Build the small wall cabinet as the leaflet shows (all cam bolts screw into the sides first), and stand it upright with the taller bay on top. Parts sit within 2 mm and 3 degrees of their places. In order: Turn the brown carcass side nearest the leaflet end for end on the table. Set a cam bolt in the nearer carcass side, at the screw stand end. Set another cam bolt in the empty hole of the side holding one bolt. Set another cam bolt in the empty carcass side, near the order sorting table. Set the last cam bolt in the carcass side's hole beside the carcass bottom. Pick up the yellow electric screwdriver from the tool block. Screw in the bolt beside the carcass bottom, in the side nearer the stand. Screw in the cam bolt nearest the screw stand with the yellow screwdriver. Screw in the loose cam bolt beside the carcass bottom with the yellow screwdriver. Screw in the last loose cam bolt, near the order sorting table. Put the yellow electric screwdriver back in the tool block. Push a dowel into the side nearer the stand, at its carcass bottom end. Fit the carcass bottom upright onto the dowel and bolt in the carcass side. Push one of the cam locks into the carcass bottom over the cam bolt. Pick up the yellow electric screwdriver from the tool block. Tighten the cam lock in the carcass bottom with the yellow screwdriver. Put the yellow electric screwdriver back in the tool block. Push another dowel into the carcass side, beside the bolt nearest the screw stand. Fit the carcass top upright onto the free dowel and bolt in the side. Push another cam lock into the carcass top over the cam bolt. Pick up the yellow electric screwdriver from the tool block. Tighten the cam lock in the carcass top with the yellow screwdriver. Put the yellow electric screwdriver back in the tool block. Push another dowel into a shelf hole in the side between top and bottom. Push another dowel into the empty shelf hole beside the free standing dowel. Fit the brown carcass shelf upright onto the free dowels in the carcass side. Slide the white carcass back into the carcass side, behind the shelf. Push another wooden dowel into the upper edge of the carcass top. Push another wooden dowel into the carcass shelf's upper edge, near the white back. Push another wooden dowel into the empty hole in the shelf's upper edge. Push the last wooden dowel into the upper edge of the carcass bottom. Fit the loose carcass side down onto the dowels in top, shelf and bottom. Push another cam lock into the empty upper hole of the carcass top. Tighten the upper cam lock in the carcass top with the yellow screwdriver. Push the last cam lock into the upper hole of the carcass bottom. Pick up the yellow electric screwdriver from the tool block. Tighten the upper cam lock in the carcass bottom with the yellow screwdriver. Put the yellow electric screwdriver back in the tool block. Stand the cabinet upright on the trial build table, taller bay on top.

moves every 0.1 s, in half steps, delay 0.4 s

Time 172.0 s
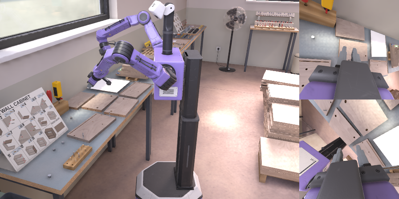C525 R429647719527589463448545572044e492566740 L403661661452565559545460580019e470584568

L613380479522572491500e560444496
L624422442495574485500
L623466411469570482500
L604504383446556481500
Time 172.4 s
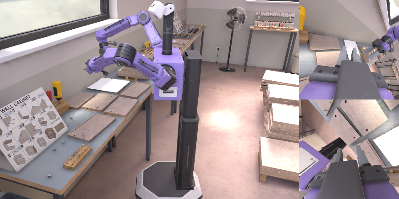C525 R429647719527589463448546572044e492566740 L407628669466529590565438544019e477579561

L579530366429542482500
L550546352420524485500e558454526
L524550344415510491500e556454537
L503548336415494497500e556456545
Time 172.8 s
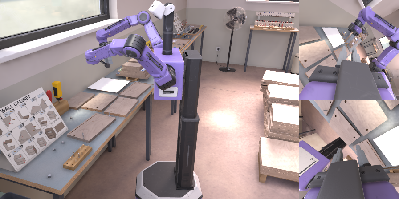C525 R429647719527589463448546572044e492566740 L425615662503530595572433518019e486572560

L487540332416484501500e552462551
L475528328418474507500e545472536
L469516329419470511500e531494490
L465504335425464515500e518516444
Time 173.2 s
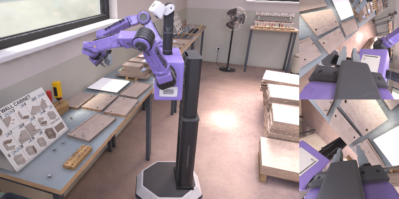C525 R429646719527589463448545572044e492566740 L436621637523565572570438534019e496564563

L464496346434464517500e510528426
L468490372447466517500e505528437
L476490405461474515500e503522457
L485492446478484509500e501512477
